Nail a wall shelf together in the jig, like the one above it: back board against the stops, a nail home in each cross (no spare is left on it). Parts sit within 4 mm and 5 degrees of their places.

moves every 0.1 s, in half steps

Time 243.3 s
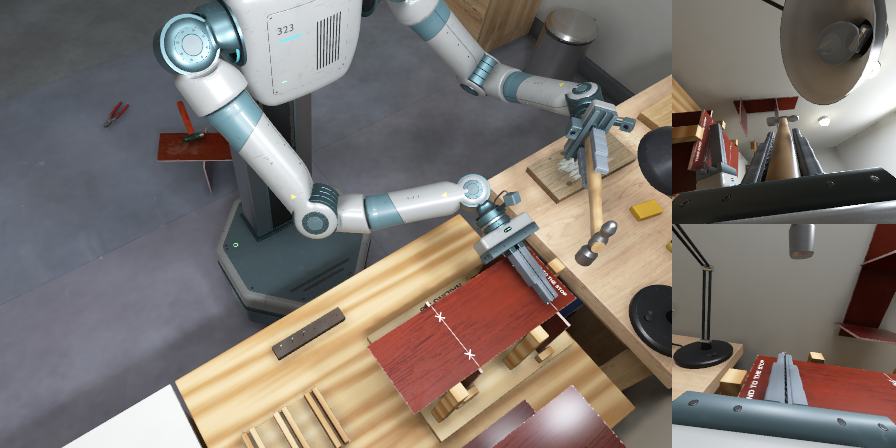C558 R615746358554520418416500445001e496750412 L629702400475480405513402518032e604754528

L494528499497496492500e480518490
L490656489537498482500e502492532
L489758486570500474500e523470553
L494612495529500490500e509488522
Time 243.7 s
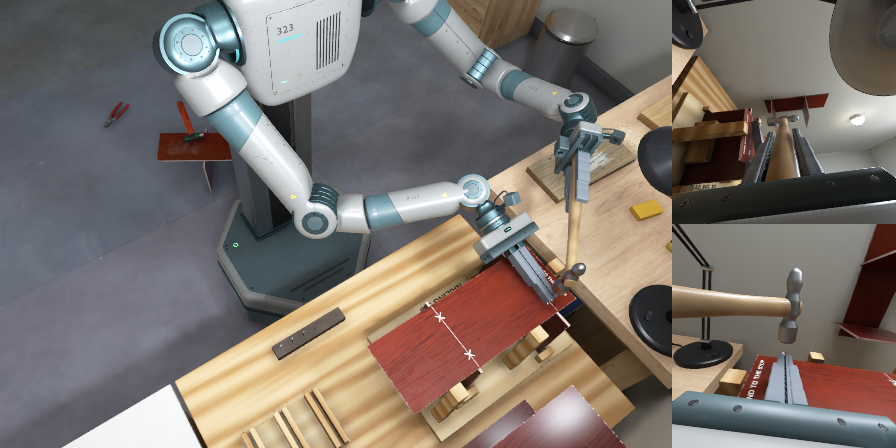C558 R615746358554520418416500445001e496750412 L628728398475505403502400494032e605752533

L500374513459502511500e477528451
L499294515442500519500e478530436
L499334515452500512500e482522445
L497444507e483518472
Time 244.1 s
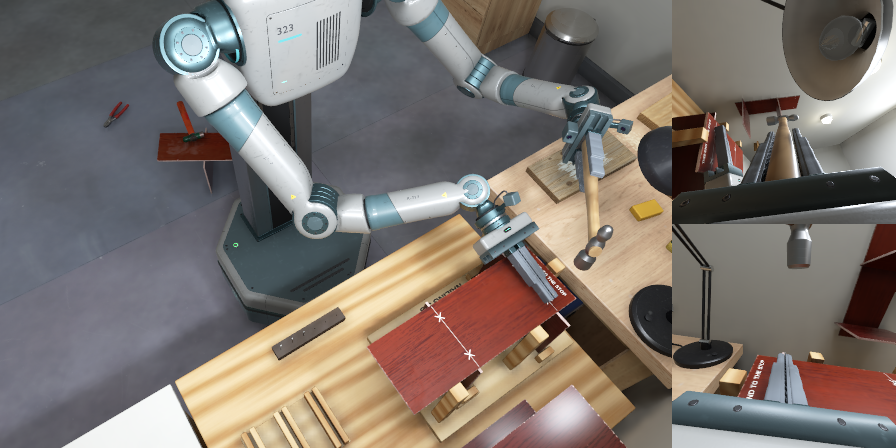C558 R615746358554520418416500445001e496750412 L628704400475479405510402519032e603755528

Le492508485
Le494506486
Le491508487
Le491508487
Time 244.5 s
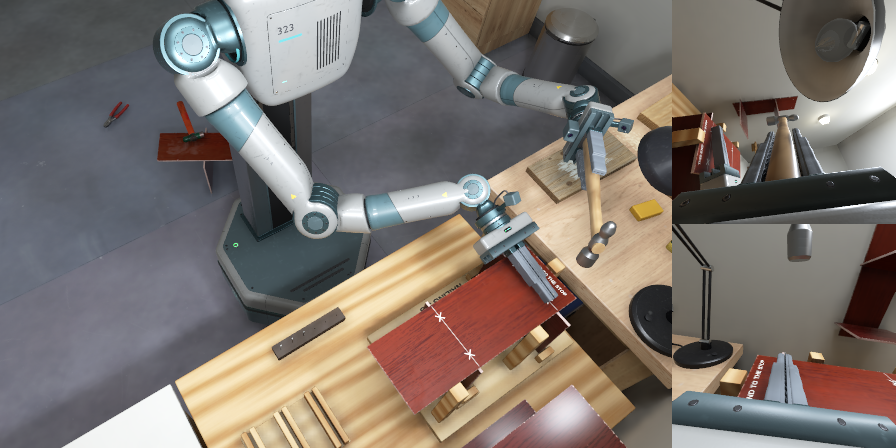C558 R615746358554520418416500445001e496750412 L628703400475479406510402520032e602755527

Le493508488
R497498501500500500500
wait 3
R497498501500500500513
hold
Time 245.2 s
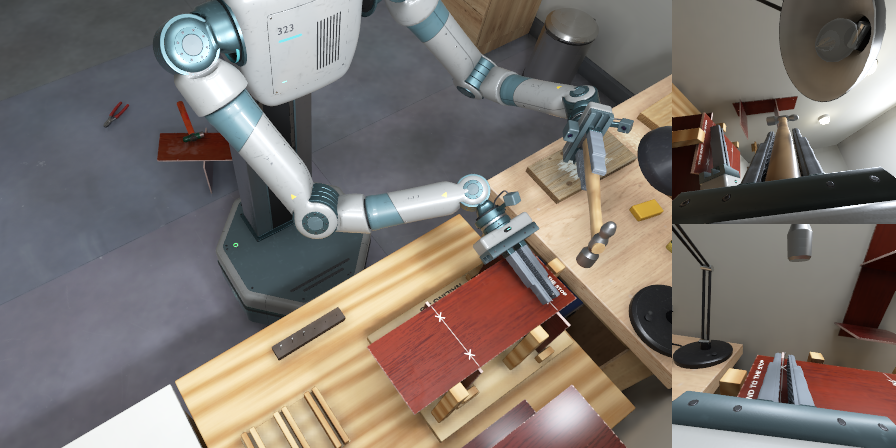C558 R615746358554520418416500445014e496750412 L628703400475478406510402520032e602756527

R497500501
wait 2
R495498502
R496498500502500501500
hold
R495494502
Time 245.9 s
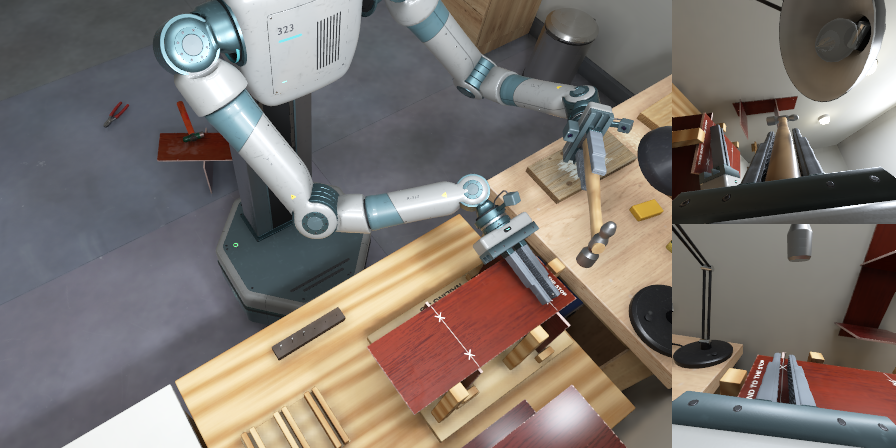C558 R615746358554521418416500445014e496750412 L628703400475478406510402520032e602756527

R490484511
R479476525
R461472548
R435478562
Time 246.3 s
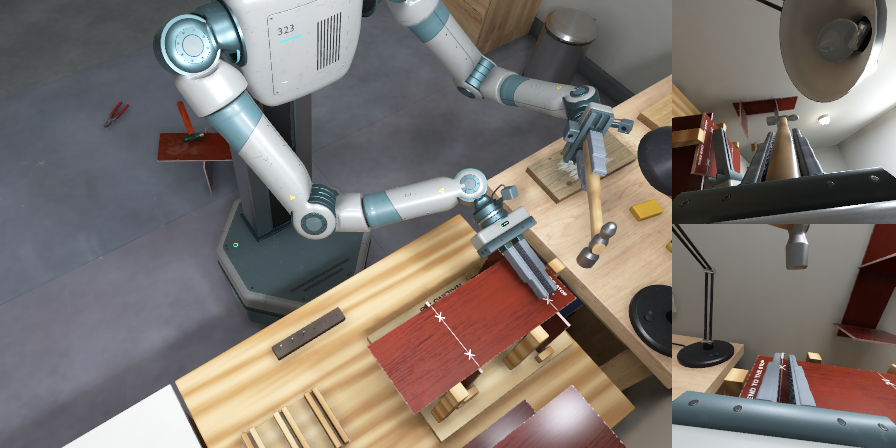C558 R613744361554521418416500445014e494752413 L628703400475478406510402520032e602756527

R406486561
R381492549
R364496539
R358498532
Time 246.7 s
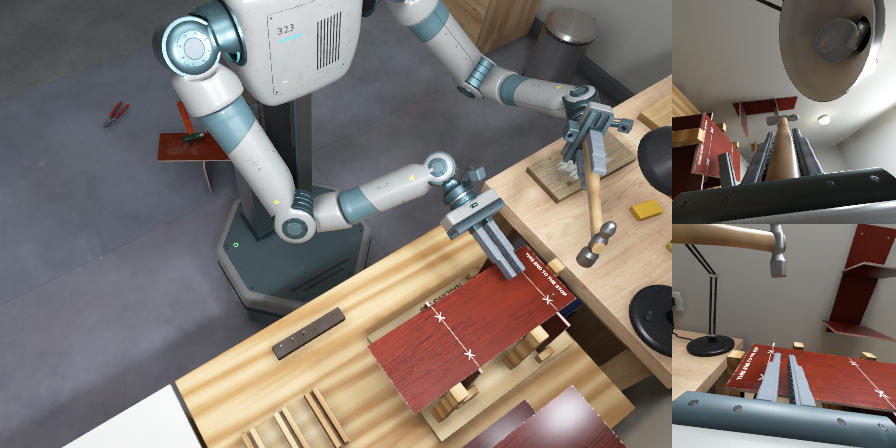C558 R596742371554521419417500445014e481761415 L628703400475478406510402520032e602756527

R356500531
R356500531
R356500531
R356502526
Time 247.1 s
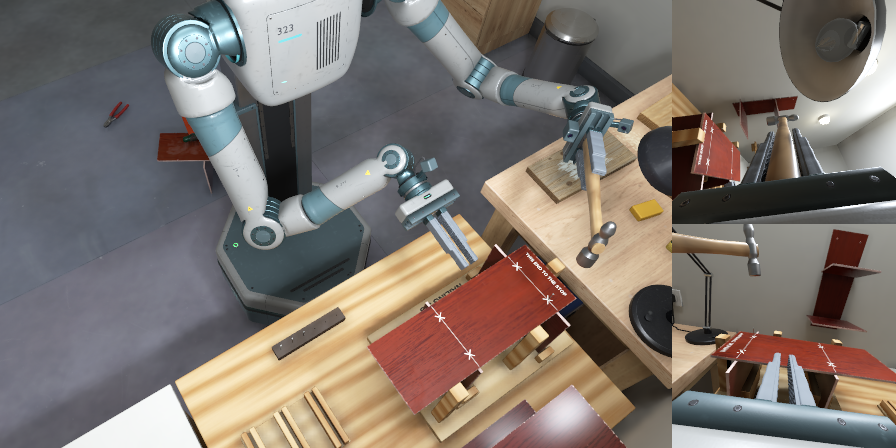C558 R575743375554521419417500444014e463769415 L628703400475478406510402520032e602756527

R357510520
R357518511498502499504
R358528500
R360536491
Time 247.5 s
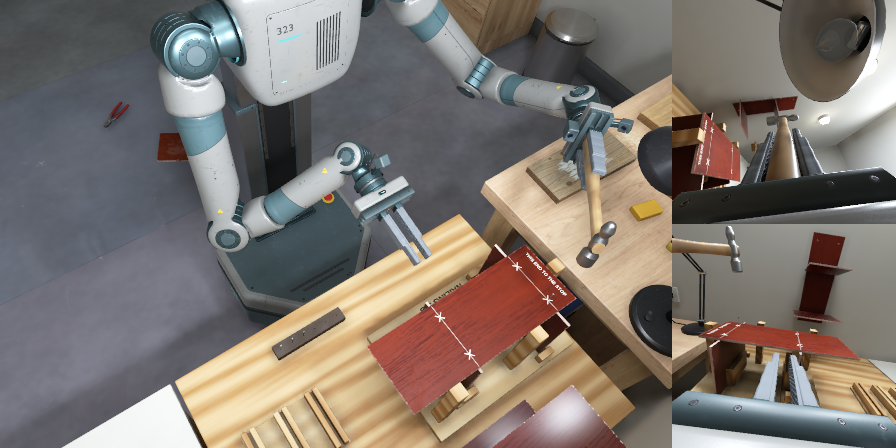C558 R549745379554521419417500445018e441774416 L628703400475478406510402520032e602756527

R364546479
R370552471
R372556465
R372556465498500499500
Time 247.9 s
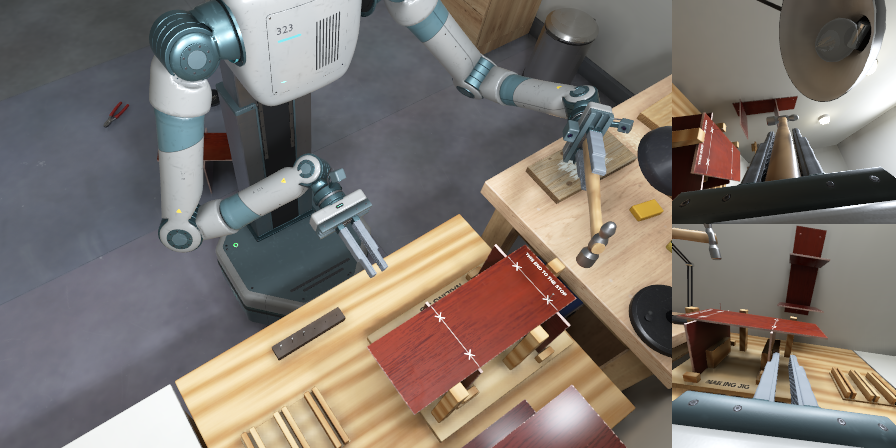C558 R527754374554521418417500445018e414772414 L628703400475478406510402520032e602756527

R372558465
R373558463
R375558464498502499500
R375560464
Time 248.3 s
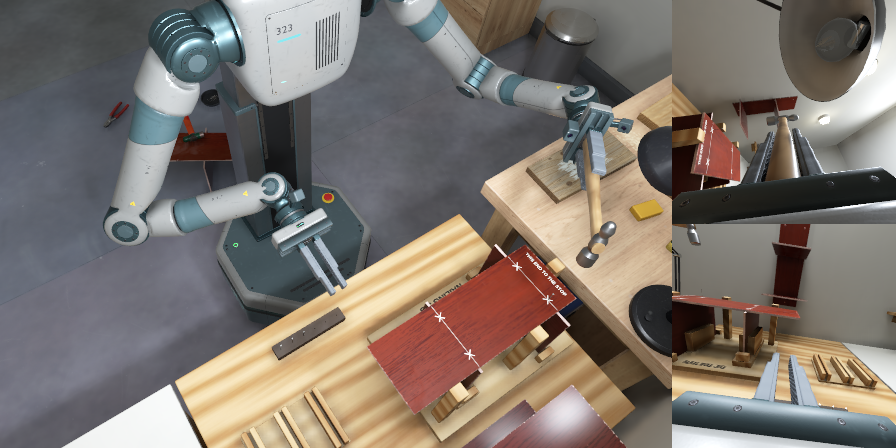C558 R506764368554520418417500445018e386761414 L628703400475478406510402520032e602756527

R377562465
R389568467e398422495
R420584473
R452590479
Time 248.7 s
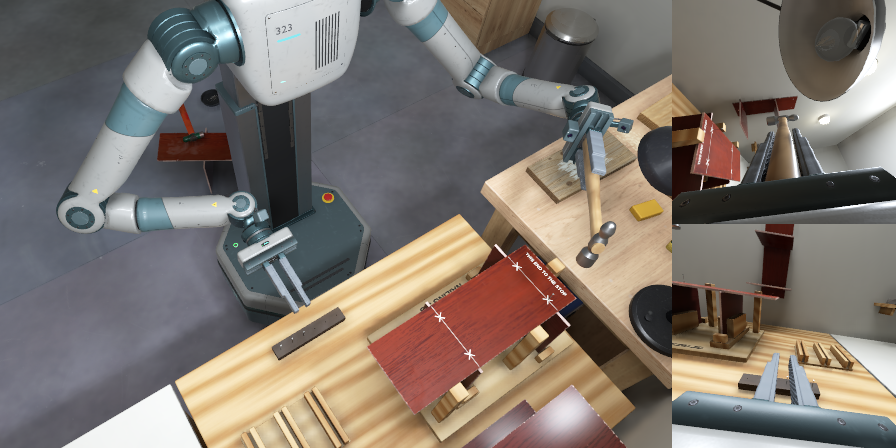C558 R488775363554519418416500445018e368749414 L628703400475478406510402520032e602755527

R479578488
R492554494500500500500
R498528499 L498494504
hold
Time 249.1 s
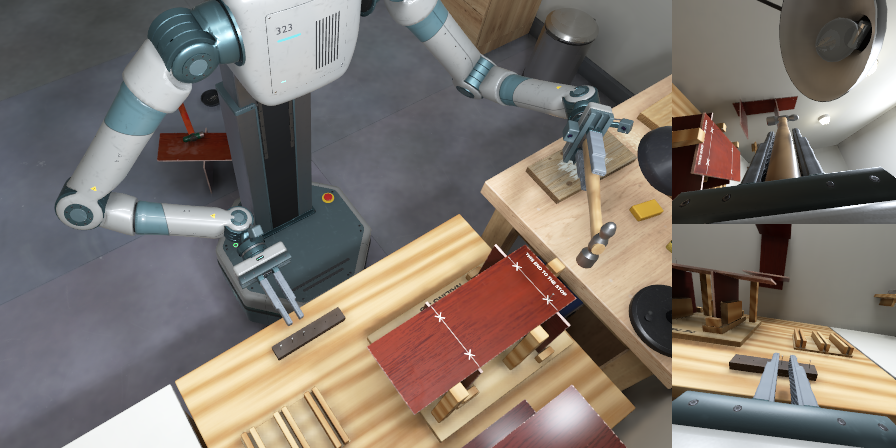C558 R486786361554519418416500445018e368750416 L628703400475479406510402520032e602755527

hold
hold
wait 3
R501498503
hold
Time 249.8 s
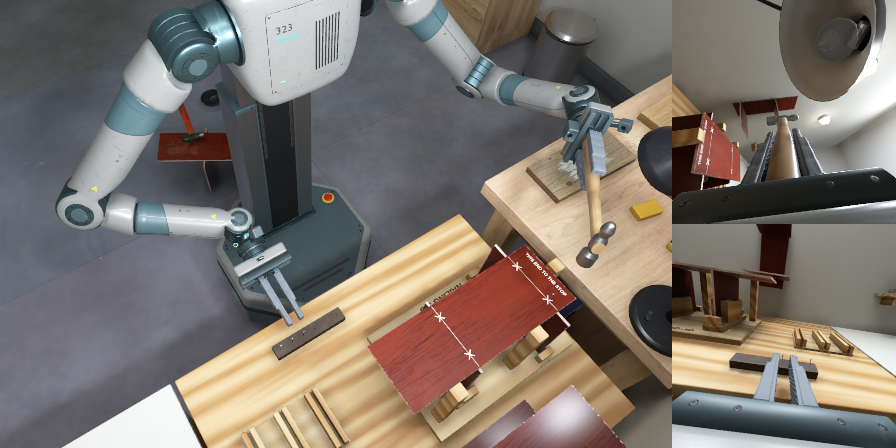C558 R486787361554519418416500445018e368750416 L628703400475479406510402520032e602755527

hold
hold
L495498502494500499500
L491502505491498496500
L486508506490498493500
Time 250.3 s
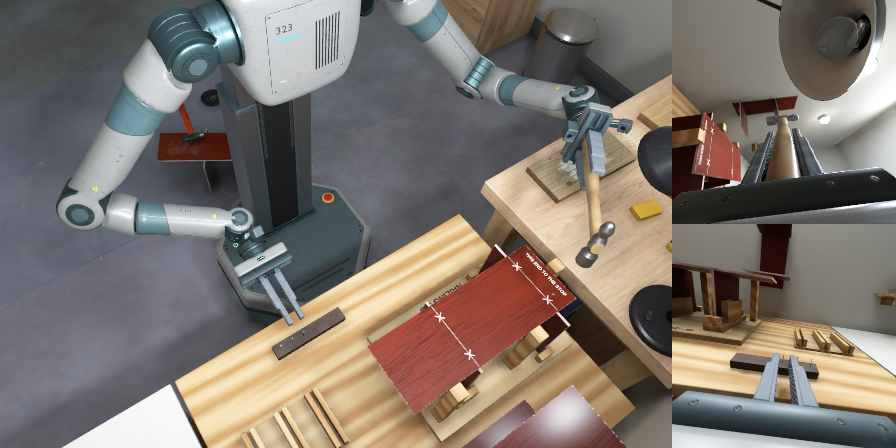C558 R486787361554519418416500445018e368750416 L628704400475478406509402520032e601756527

L481510507487496489500
L481510507489498490500
L487534505498498490500
L499660493539500483500
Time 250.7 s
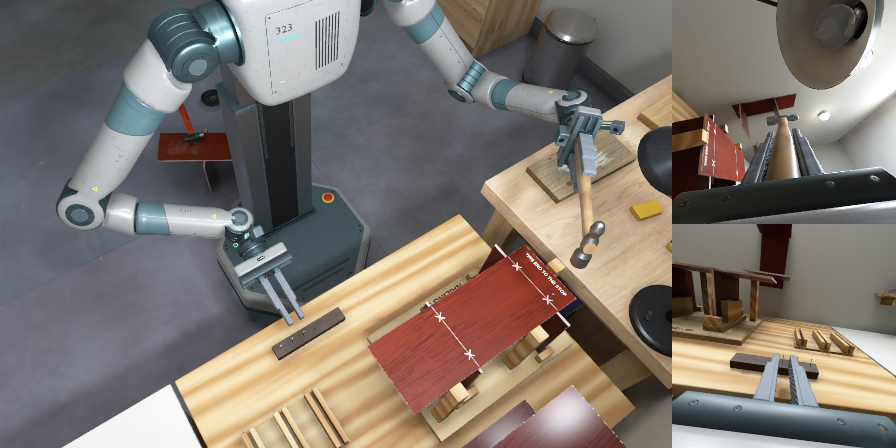C558 R486787361554519418416500445018e368750416 L625707401475477406503403524032e597759527

L509758486571500477500
R500498500 L504612495528500492500
L494400513467500509500
L495462502494498504500
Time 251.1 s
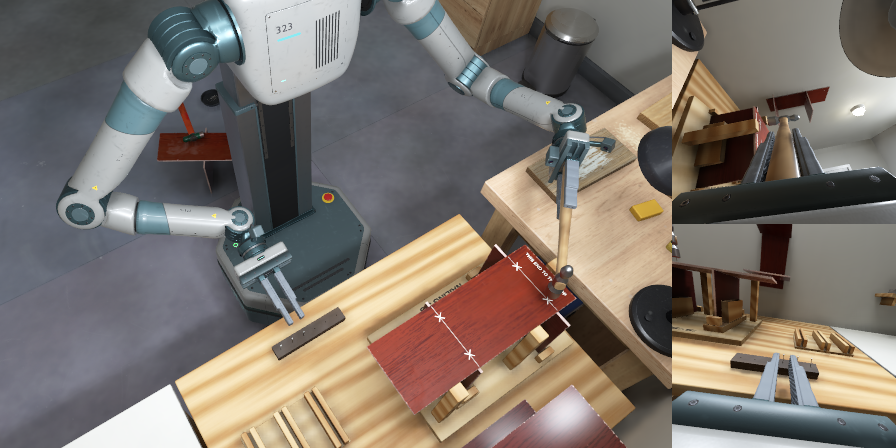C558 R486787361554519418416500445018e368750416 L626727400475494403497400507032e598758532

L505596498535500488500
L499560502515502496500
L496388513463500511500
L496460503494498504500
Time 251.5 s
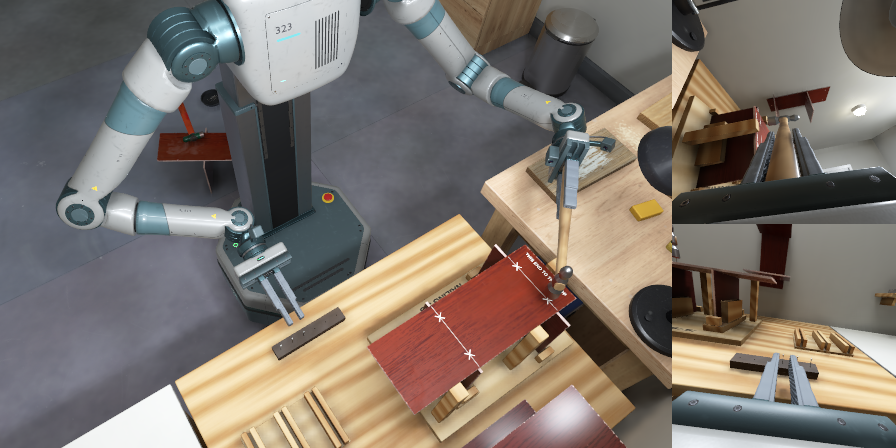C558 R486787361554519418416500445018e368750416 L626727400475495403497400506032e599757532

L505596498532500489500
L499562502512502497500
L494390513462502510500
L496460505493498505500
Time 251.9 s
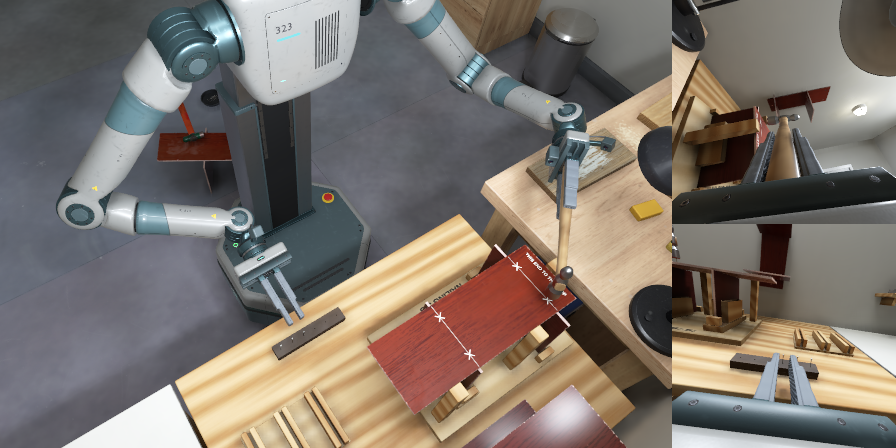C558 R486787361554519418416500445018e368750416 L626727400474496403497400506032e599757533

L505594498531500491500
L499562502514500498500
L494390513462500510500
L496458505491498505500
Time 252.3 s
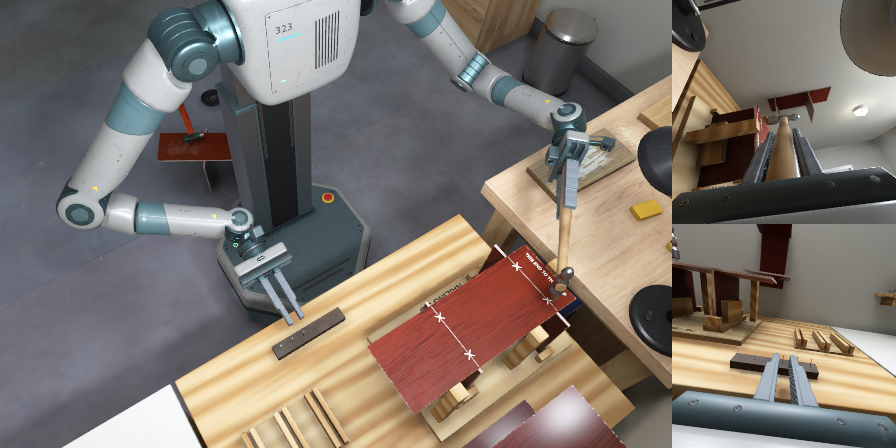C558 R486787361554519418416500445018e368750416 L626731400474498403496400503032e600756533

L507594499529500490500e525476517
L500560500514502498500e503498508
L496390513462502510500e473528463
L496456505491500505500e500502496
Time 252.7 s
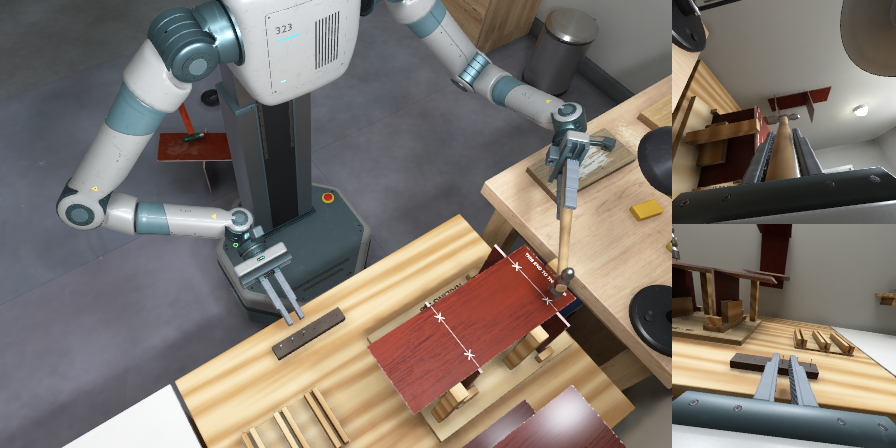C558 R486787361554519418416500445018e368750416 L626727400475496403497400505032e600756533

L504596500529500490500e523476518
L499560502514500498500e500498509
L493364514455500514500e467534453
L488298516442500519500e469534445
